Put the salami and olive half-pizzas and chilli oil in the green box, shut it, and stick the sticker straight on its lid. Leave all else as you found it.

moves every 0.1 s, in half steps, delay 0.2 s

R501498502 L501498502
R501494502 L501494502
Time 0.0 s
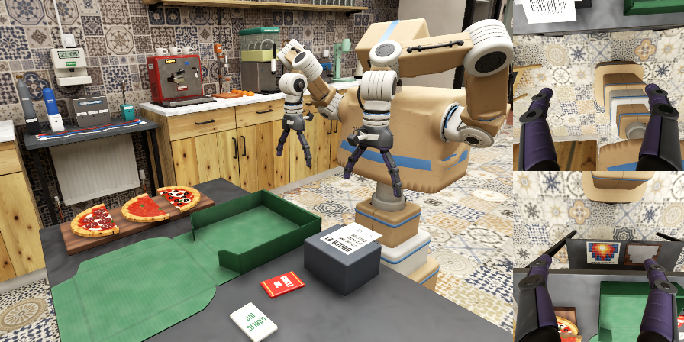C521 R528586506500600500558500418126t500426646i500574647e534508562 L569582439500600500442500582126t500575646i500426647e626505440

R504484503e492500493 L504484503e496492500
R504472503e487492493 L504472503e495480498
R502462504e489480492 L502460504e493470499
R502454504e495474491 L502452504e493464504
R501444502e500470491 L501444502e494458510
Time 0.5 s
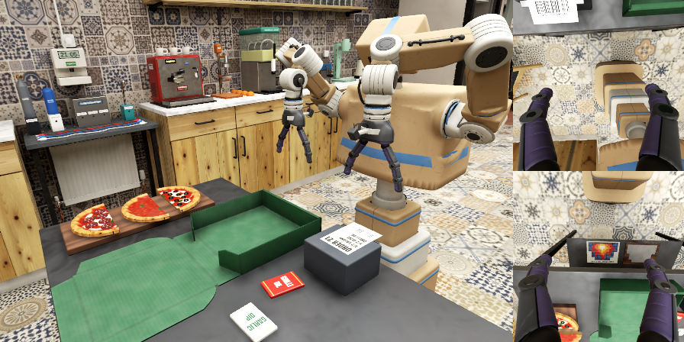C521 R528580506500600500558500418126t500426646i500574647e533505561 L569576439500600500442500582126t500575646i500426647e626501440

R501450502e500470491 L501450502e494462506
R503456501e498468492 L501456502e494462501
R504458503e501466493 L503458501e494462501
R502456504e503464496 L503456501e495462503
R501456502e503462496 L502456504e495464503
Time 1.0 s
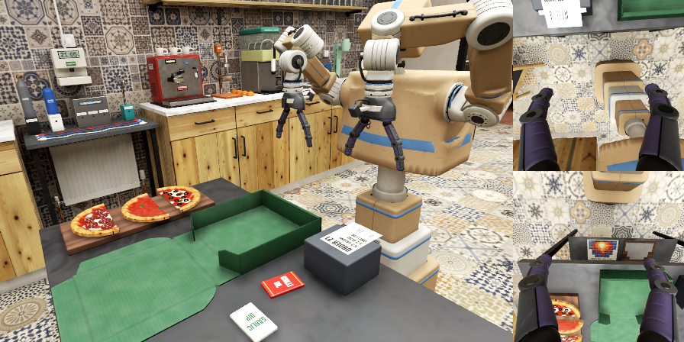C521 R528567506500600500558500418126t500426646i500574647e532495560 L569563439500600500442500582126t500575646i500426647e625489441

R501456502e503460496 L502456504e494464501
R502454504e503458496 L501454502e495462503
R502456504e503460496 L502456504e495462503
R501458502e503462496 L502458504e495464503
R501458502e503462496 L503458501e494464501
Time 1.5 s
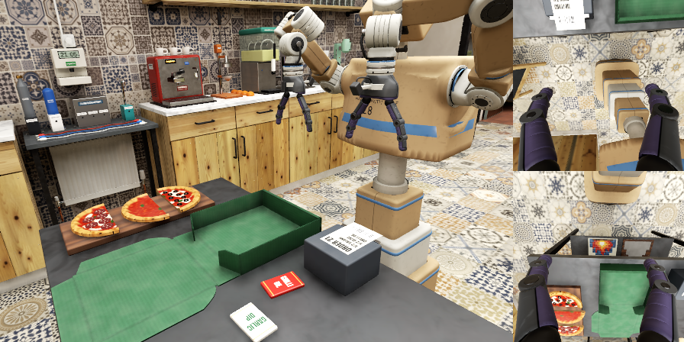C521 R528555506500600500558500418126t500426646i500574647e533484560 L569551439500600500442500582126t500575646i500426647e625478441

R504458503e503462496 L503456501e494464501
R504458503e503462496 L502456504e494464501
R502462504e500464496 L502462504e492466498
R501474502e495472496 L502474504e492474493
R501488502 Le493488495
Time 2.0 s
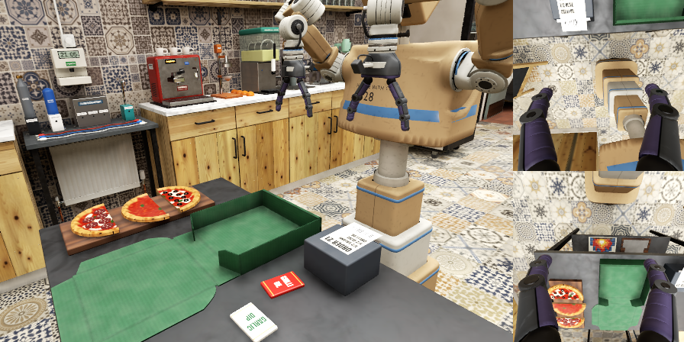C521 R528544506500600500558500418126t500426646i500574647e533473560 L569540439500600500442500582126t500575646i500426647e625468441

R502496504
hold
hold
hold
R492524515500486500500t500502500i500498500e489504513
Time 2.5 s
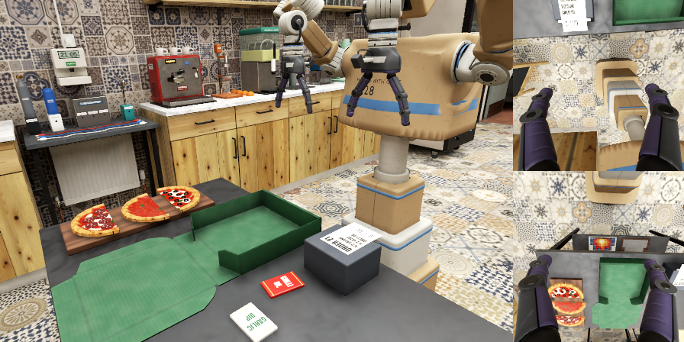C521 R528543506500600500558500418126t500426646i500574647e532471560 L569539439500600500442500582126t500575646i500426647e625466440

R482552530500472500500t500505500i500495500e477506528
R474570541500462500500e466514534
R471582547498456501500t500504500i500496500e457528534
R469586548498456501500t500502501i500497501
R469588548500454500500t500511503i500483504
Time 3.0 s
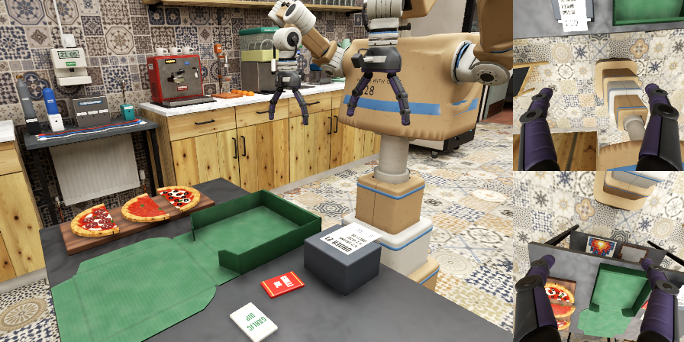C521 R522558514500600500578500437121t500431646i500568647e525474567 L569539439500600500442500582126t500575646i500426647e625466440

R469588548500452500500t500503501i500494502 L503496501
R469586551498450501500t500512502i500481503
R462578559498446501500t500495498i500508497
R456562565500442500500t500503500i500496500e465552549
R451546574500436500500t500493497i500512496e466554564
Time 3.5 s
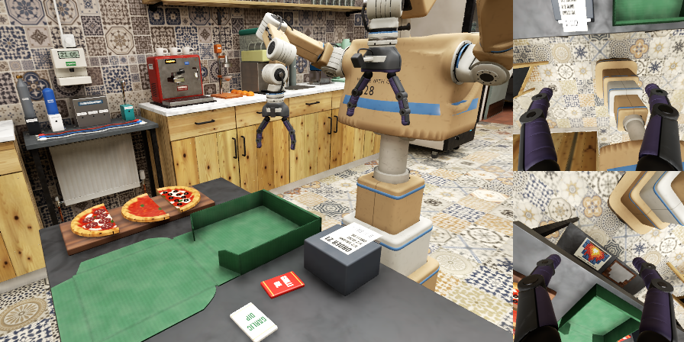C521 R512583528500600500598500480097t500440649i500554650e515486576 L569539439500600500442500582126t500575646i500426647e625466440

R449532578498434501500e476542570
R456516567499442503500e485530560
R469502548501458502500i500504499e492522543
R486498525501478502500t500499500
R498498508
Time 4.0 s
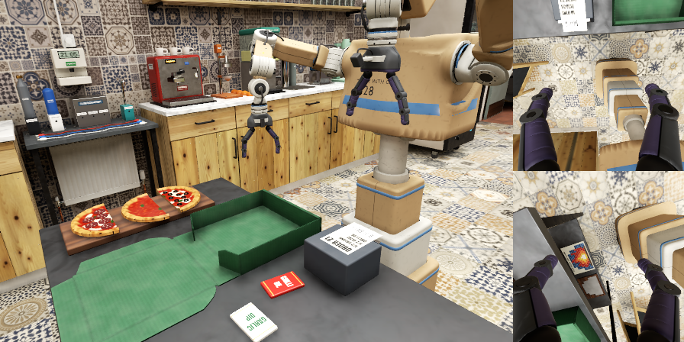C521 R500591546500600499595500533115t500434646i500565646e509497593 L569539439500600500442500582126t500575646i500426647e625466440

hold
hold
hold
hold
R504494500
R504492500
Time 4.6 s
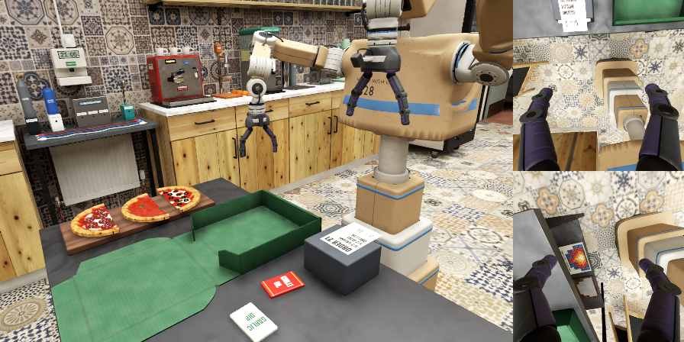C521 R499591547500600500594500535117t500433646i500566647e509497594 L569539439500600500442500582126t500575646i500426647e625466440

hold
hold
hold
B501499501
B505497503
B511495506
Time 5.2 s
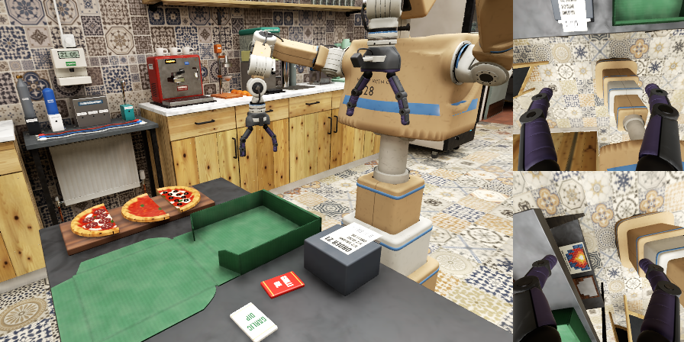C521 R499591546500600500594500535117t500433646i500566647e509497594 L569539439500600500442500582126t500575646i500426647e625466440

B517492510
B522489514
B527486517
B532484519
B536482522
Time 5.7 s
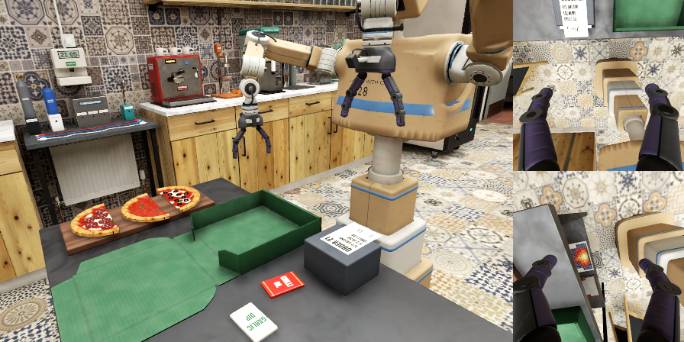C521 R490591540500600500592500539117t500433646i500566647e495497587 L563539435500600500439500579126t500575646i500426647e617466438

B539480524
B541479526
B541480526
B543479526
B542479525
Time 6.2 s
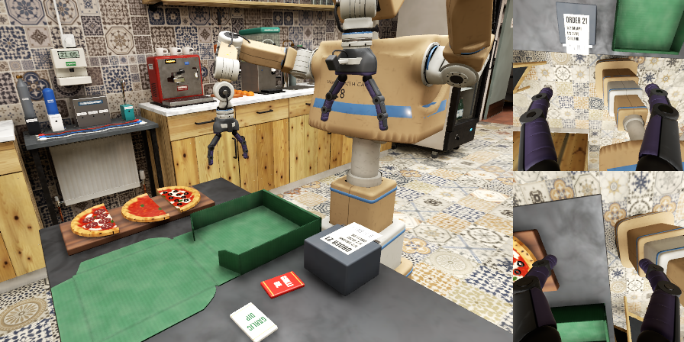C521 R467591524500600500588500547117t500433646i500566647e468497571 L550539427500600500432500574126t500575646i500426647e604466434

B540480524
B537482523
B534483521
B530485519
B525488515
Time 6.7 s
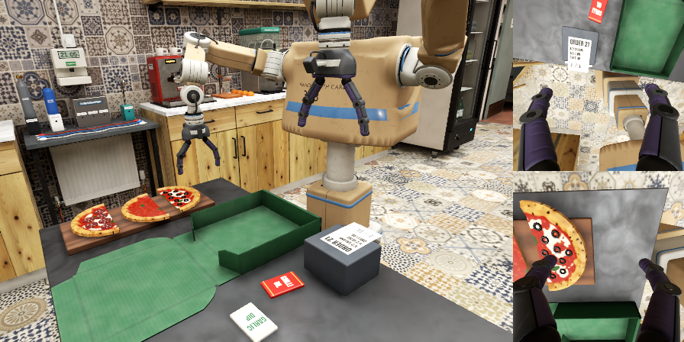C521 R445591505500600500584500555117t500433646i500566647e442497553 L537539416500600500426500567126t500575646i500426647e590466428

B519490511
B513493508
B508496505
hold
hold
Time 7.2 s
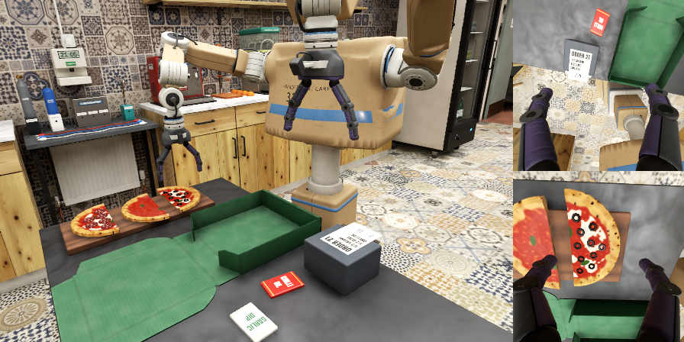C521 R435591495500600500581500559117t500433646i500566647e431497544 L530539410500600500423500564126t500575646i500426647e585466425

hold
hold
hold
R505526497t500501500i500499500
R508554493
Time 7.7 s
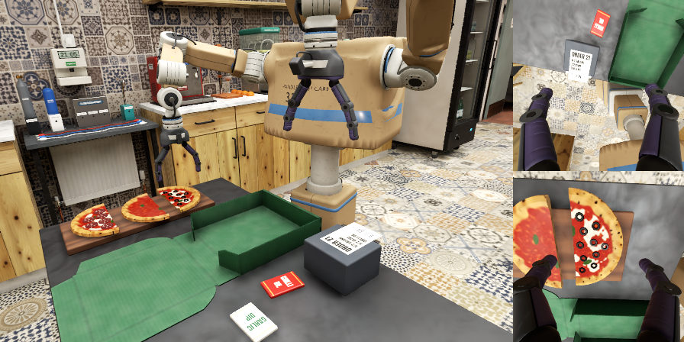C521 R435591495500600500581500559117t500433646i500566647e431497544 L530539410500600500423500564126t500575646i500426647e584466425

R508566493
R508564493500498500500
R505550497
R503534501
R503516501
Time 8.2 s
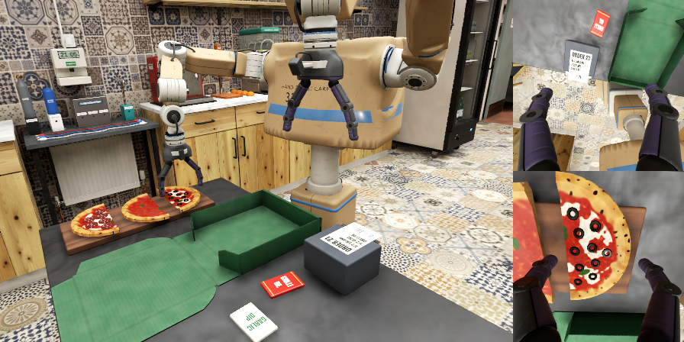C521 R436606493500600501580499559115t500434646i500565647e431507538 L530539410500600500423500564126t500575646i500426647e584466425

hold
hold
Rt500501501
Rt500507501i500493500
Rt500513500i500487500
